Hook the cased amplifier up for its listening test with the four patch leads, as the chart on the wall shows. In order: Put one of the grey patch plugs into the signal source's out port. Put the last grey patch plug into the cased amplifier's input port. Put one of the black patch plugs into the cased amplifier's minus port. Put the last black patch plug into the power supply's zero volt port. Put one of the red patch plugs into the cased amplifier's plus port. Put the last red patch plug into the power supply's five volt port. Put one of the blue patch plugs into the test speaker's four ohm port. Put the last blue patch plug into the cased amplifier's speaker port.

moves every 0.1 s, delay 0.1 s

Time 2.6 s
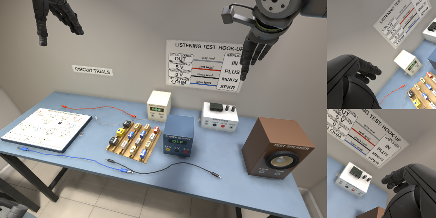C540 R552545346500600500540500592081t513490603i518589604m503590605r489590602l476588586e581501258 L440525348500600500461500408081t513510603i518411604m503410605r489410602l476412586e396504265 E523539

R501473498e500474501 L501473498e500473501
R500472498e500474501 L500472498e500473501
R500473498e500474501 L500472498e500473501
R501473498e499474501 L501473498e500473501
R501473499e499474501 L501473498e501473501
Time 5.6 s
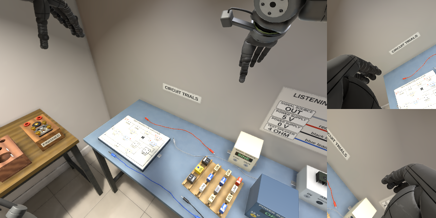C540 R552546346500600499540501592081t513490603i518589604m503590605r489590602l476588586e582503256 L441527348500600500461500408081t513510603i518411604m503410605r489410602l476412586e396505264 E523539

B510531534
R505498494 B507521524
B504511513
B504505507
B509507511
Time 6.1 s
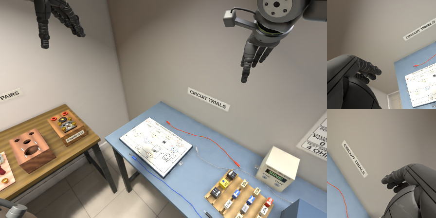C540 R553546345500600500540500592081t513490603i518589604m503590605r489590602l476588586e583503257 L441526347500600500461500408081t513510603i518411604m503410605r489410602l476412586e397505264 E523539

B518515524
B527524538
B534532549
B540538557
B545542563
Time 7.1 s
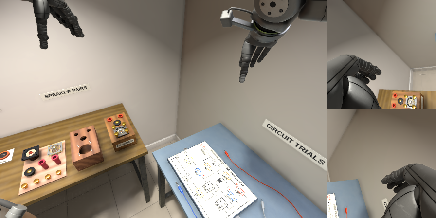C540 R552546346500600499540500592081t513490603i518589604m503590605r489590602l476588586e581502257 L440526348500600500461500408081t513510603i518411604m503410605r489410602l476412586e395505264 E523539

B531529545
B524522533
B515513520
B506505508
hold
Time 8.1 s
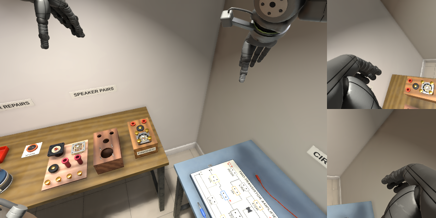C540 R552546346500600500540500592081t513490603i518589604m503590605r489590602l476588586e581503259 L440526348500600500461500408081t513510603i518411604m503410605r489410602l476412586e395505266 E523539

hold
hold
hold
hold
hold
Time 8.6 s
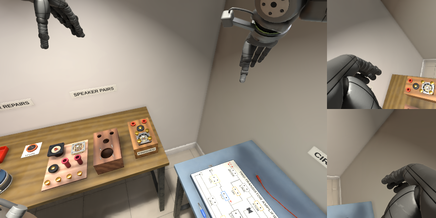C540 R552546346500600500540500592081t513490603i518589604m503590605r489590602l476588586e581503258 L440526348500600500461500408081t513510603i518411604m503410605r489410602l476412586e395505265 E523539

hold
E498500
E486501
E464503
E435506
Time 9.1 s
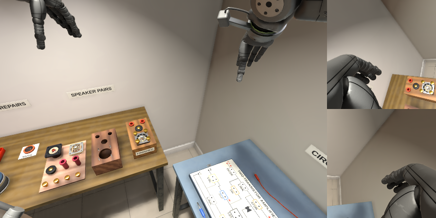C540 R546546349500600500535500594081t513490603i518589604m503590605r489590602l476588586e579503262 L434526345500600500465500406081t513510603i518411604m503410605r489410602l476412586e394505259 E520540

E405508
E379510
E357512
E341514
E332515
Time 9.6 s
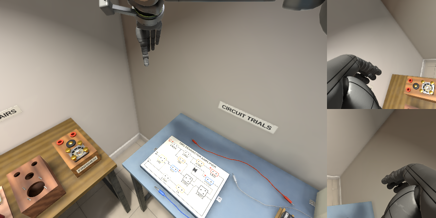C543 R465545354500600500472500596081t513490603i518589604m503590605r489590602l476588586e543502304 L377525284500600500528500404081t513510603i518411604m503410605r489410602l476412586e396504191 E483543

E330515
E335514
E347513
E365511
E389509
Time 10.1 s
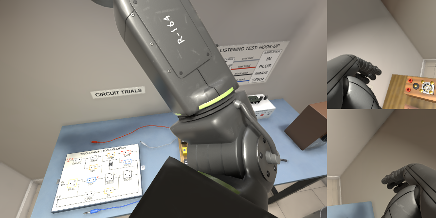C547 R382544285500600500409500541081t513490603i518589604m503590605r489590602l476588586e470500312 L378524173500600500591500459081t513510603i518411604m503410605r489410602l476412586e460502127 E434547

E418507
E450505
hold
hold
hold
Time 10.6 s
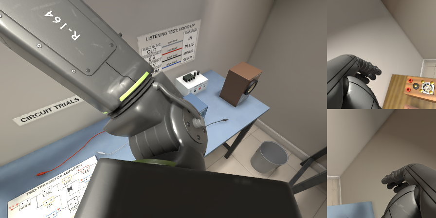C549 R371543250500600500401500513081t513490603i518589604m503590605r489590602l476588586e448499301 L399523141500600500599500487081t513510603i518411604m503410605r489410602l476412586e492502121 E417548

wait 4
R502500501
R501504498500499500500
R501510492500497500500e491510500
R500517486499495500500e485517500
R499524479498494499500e479524500
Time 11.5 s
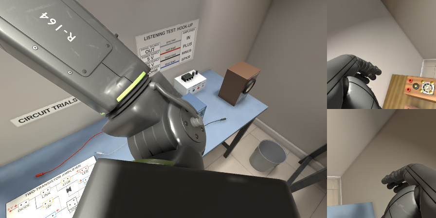C549 R371545247500600500401500511081t513490603i518589604m503590605r489590602l476588586e447500301 L400523141500600500599500487081t513510603i518411604m503410605r489410602l476412586e492502121 E417548

R499529474497492500500e476530500
R500533468495491500500e472538500
R501535464493490501500e471546500
R502535461490491502500e470555500
R502534460487492503500e471563499
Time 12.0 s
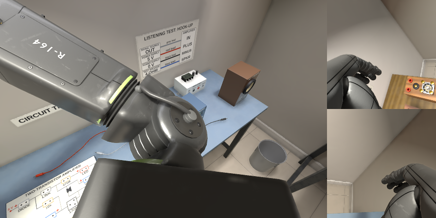C549 R370560233501600493400500497081t513490603i518589604m503590605r489590602l476588586e435518301 L400523141500600500599500487081t513510603i518411604m503410605r489410602l476412586e492502121 E417548

R501531462483494504500e474571500
R499528466480497504500e479577499
R495524474477502504500e485584498
R490521485474507504500e493590498
R484520500472513504500e502594498
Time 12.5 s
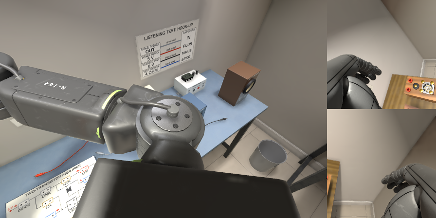C549 R368571218496594466400494495081t513490603i518589604m503590605r489590602l476588586e426550301 L400523141500600500599500487081t513510603i518411604m503410605r489410602l476412586e492502121 E417548

R478523519472520504500e512595498
R473530538473527502500e523595498
R471541559475533500500e533593496
R473554578478538498500e542589495
R481568596483543496500e551583495
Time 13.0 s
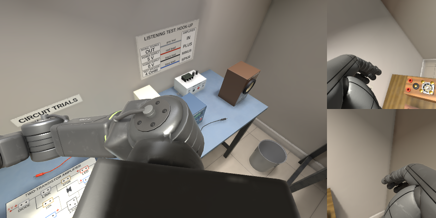C549 R356584233475575439406497535081t513490603i518589604m503590605r489590602l476588586e436589300 L400523141500600500599500487081t513510603i518411604m503410605r489410602l476412586e492502121 E417548

R493581611488546493500e558576494
R509592621492548491500e564567494
R527601629496549487500e568558493
R546606632500549485500e569549493
R565606630503547482500e568540492
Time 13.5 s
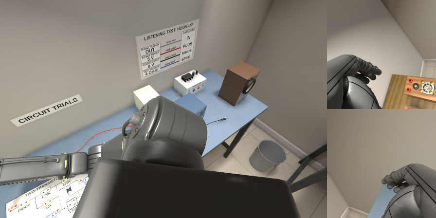C549 R359622283448574456450515585081t513490603i518589604m503590605r489590602l476588586e462617298 L400523141500600500599500487081t513510603i518411604m503410605r489410602l476412586e492502120 E417548

R581599622506544481500e566531492
R591588609508540481500e561523493
R595573595510535482500e555517494
R592559580511530483500e548512494
R583544564510524485500e540507495
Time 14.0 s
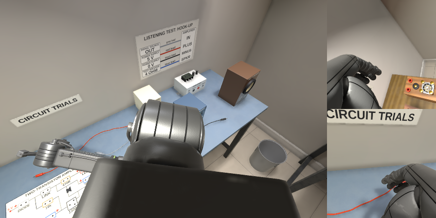C549 R395658329455589493506511599081t513490603i518589604m503590605r489590602l476588586e488627295 L400523141500600500599500487081t513510603i518411604m503410605r489410602l476412586e492502120 E417548

R569532549509519487500e531504496
R551520534507513491500e521502497
R531511520504508494500
R514505509502504497500
hold
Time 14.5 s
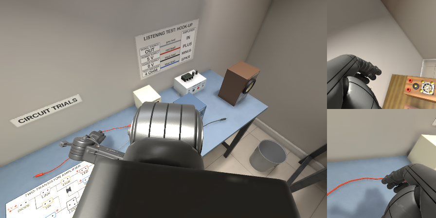C549 R416667344467594508526500597081t513490603i518589604m503590605r489590602l476588586e497628294 L399523141500600500599500487081t513510603i518411604m503410605r489410602l476412586e491502120 E417548

R501500500
hold
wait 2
L502499501
hold
Ri499500500m500492500r500497501
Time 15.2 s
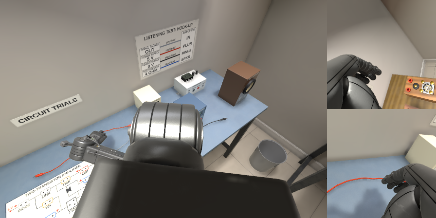C549 R416667343467594509526500597081t513490603i518589604m503590605r489590602l476588586e497628294 L399523141500600500599500487081t513510603i518411604m503410605r489410602l476412586e491502120 E417548

Ri497500500m500471494r500480500l501490505
Ri496500500m501454476r501451484l504464503
Ri496500500m502459464r502450462l506447484
Rm502477468r502469456l505458462
Rr501491470l502482465
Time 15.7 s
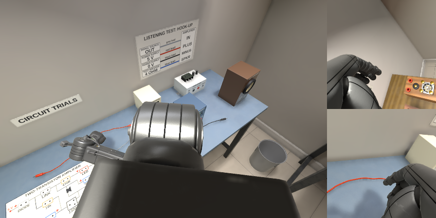C549 R416667343467594509526500597061t513490603i513588604m505538572r491534568l482534572e497628294 L399523141500600500599500487081t513510603i518411604m503410605r489410602l476412586e491502120 E417548

Rl500499481
Rm500500495r500500496l500502494
R501501500t500503501i500496501l500500496
R502503500t500508501i500491498
R502506500t500511497i500488492
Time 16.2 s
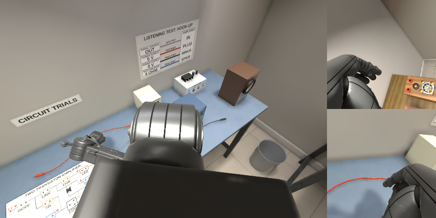C549 R416668343467594509526500597054t513493604i513582606m505537563r491534556l482533551e497628294 L399523141500600500599500487081t513510603i518411604m503410605r489410602l476412586e491502120 E417548

R502508501t500511492i500490489
R501509501t500511487i500491488
R501509501t500510489i501490493
R501509501t500512494i501490497
R501509500t501511497i501494499
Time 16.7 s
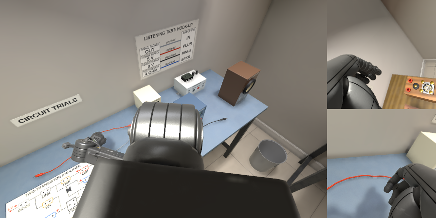C549 R416671344467594509526500597027t513511591i513564592m505537562r491534556l482532550e497628294 L399523141500600500599500487081t513510603i518411604m503410605r489410602l476412586e491502120 E417548

R501509500t501507499i501495500
R501509500t500502499i500496500
R502509501
R501509501t500501500i500498500
R501509501t501503500
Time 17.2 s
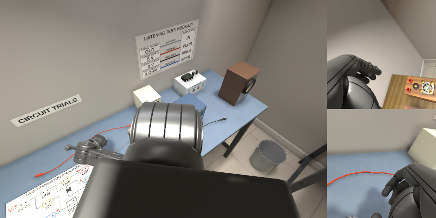C549 R416675343467594509526500597017t513518590i514558592m505537562r491534556l482532550e497628294 L399523141500600500599500487081t513510603i518411604m503410605r489410602l476412586e491502120 E417548

R501509501t501500500i500499499
R501509500t500503499i501495498m500500499r500500499l501501499
R501509500t500502500i500500501m501500500r501500500l501500500
R501509500t500503500i500498500r500500499
R501509501t500500501i499502501m500500501r500500501
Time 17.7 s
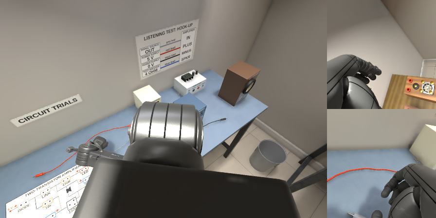C549 R416679343467594509526500597013t514521590i514556591m505537562r492534555l482533550e497628293 L399523141500600500599500487081t513510603i518411604m503410605r489410602l476412586e491502120 E417548

R501509501
R501509501i500502500
R501509500
R501509500
R501508500
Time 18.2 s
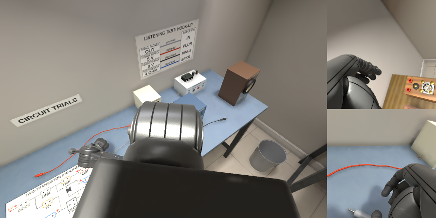C549 R416683343467594509526500597014t514521591i514558591m505537563r492534556l482532550e496628293 L399523141500600500599500487081t513510603i518411604m503410605r489410602l476412586e491502120 E417548

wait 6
R501499501
hold
hold
R502500501
hold
hold
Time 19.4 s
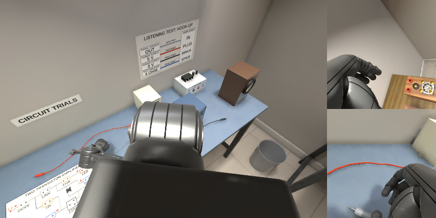C549 R417685344467594509526500597014t514521591i514558591m505537563r492534556l482532550e496628293 L399523141500600500599500487081t513510603i518411604m503410605r489410602l476412586e491502120 E417548

R500505502500499501500e501498511
R498512504500498501500e500497519
R497522506500497500500e497495527
R497528508499496500500e492495524
R498529508500496500500
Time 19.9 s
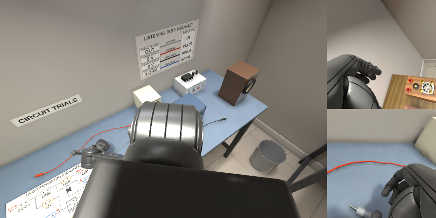C549 R415689345467594509524500597014t514521591i514558591m505537563r492534556l482532550e495627300 L399523141500600500599500487081t513510603i518411604m503410605r489410602l476412586e491502121 E417548

R499525505
R500518502
R501512500
R501507500
hold
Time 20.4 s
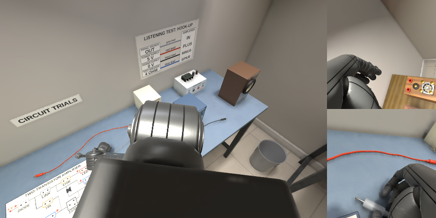C549 R415698346466594508521500598014t514521591i514558591m505537563r492534556l482532550e491626302 L400523141500600500599500487081t513510603i518411604m503410605r489410602l476412586e492502120 E417548

hold
hold
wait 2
R501500499499499500500t500505499i500495500
R501501499499498500500
Rt500505500i500495500
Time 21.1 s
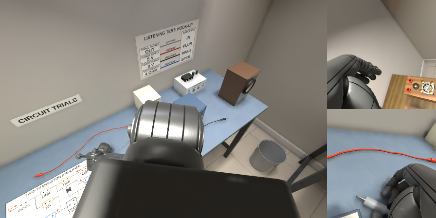C549 R415699346466594507520500598011t514523590i514556591m505537563r492534556l482532550e491626302 L399523141500600500599500487081t513510603i518411604m503410605r489410602l476412586e491502120 E417548

Ri501495500
Ri500495500
Rt500501500i500495500
Rt500502500i500495500
Rt500498500i500499500
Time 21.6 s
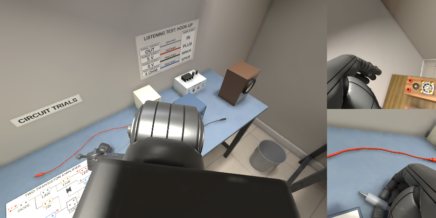C549 R415699346466594506519500598004t514527591i515549592m505537563r492534556l482532550e491626302 L399523141500600500599500487081t513510603i518411604m503410605r489410602l476412586e491502120 E417548

Rt501502498i501498498m500500499r500500499l500500499
Rt501505497i501495496m500500497r500500497l500500498
Rt501507496i501494496
Rt501506497m500500497r500500497l501500498
Rt500507498i501494498m500500497l501500498
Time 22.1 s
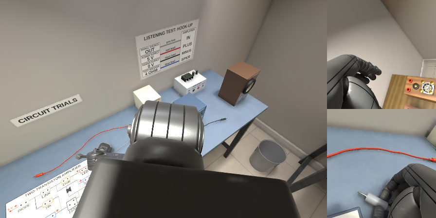C549 R415699346466594506519500598002t515527589i516547591m505537560r492534554l482532549e492626302 L399523141500600500599500487081t513510603i518411604m503410605r489410602l476412586e491502120 E417548

Rr500500498
Ri501493497m500500497r500500498l500500498
Rt501507497r500500498l500500498
hold
Rm500500498r500500498l500501498
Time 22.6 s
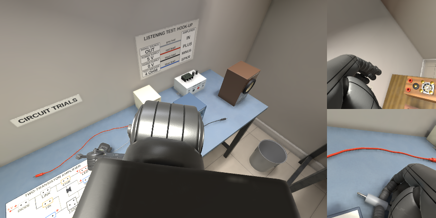C549 R415699346466594506519500598001t514528590i515547591m505537556r492533550l482533545e491626302 L399523141500600500599500487081t513510603i518411604m503410605r489410602l476412586e491502120 E417548

R501498500
R501495500
R501489501m500501498r500501499l500501499
R501482504501499501500
R502472508503498503500
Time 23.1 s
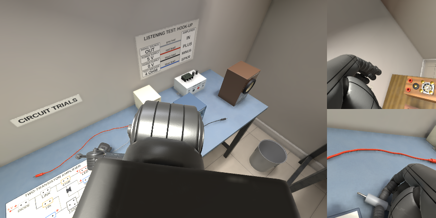C549 R415698346466594506519501598002t514528590i515547591m505537554r492534548l482534544e492626302 L399523141500600500599500487081t513510603i518411604m503410605r489410602l476412586e491502120 E417548

R502462512504496505500
R502452517506495507500r499501499l500501499e527497515
R503444521507494508500e529494520
R505439525509494509500e530492522
R507436526511494509500e530490522
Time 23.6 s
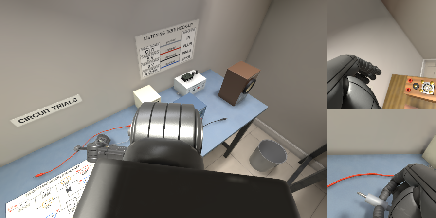C549 R415679352458590511513494599002t514528590i515547591m505538553r491535547l482535543e504625308 L399523141500600500599500487081t513510603i518411604m503410605r489410602l476412586e491502120 E417548

R510435526512495508500
R514435526514496507500
R518436525515498505500
R522437524516499504500e527487517
R524437523517501503500e526486517
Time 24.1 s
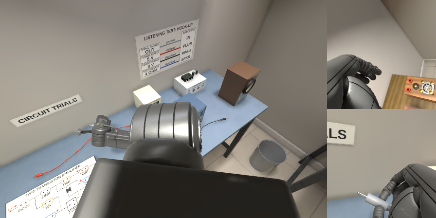C549 R420652363449583524508477597002t514528590i515547591m505538553r491535547l482535542e516620315 L399523141500600500599500487081t513510603i518411604m503410605r489410602l476412586e491502120 E417548

R525437523518502502500e525485516
R526437524518502502500e523484515
R526437524518502502500e522484514
R527439524518502502500e523483513
R529441525517503501500e523482512
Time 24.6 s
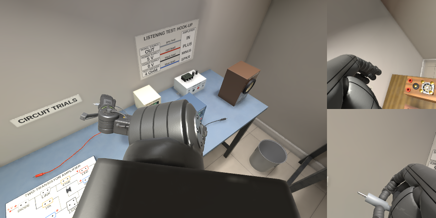C549 R429628373447574542511457589002t514528590i515547591m505538553r491535547l482535542e524615321 L399523141500600500599500487081t513510603i518411604m503410605r489410602l476412586e491502120 E417548

R533444527516503501500e524481510
R537447528515504501500e526481507
R540451529514505501500e527482503
R543454530514506501500e527482500
R546457532513506500500
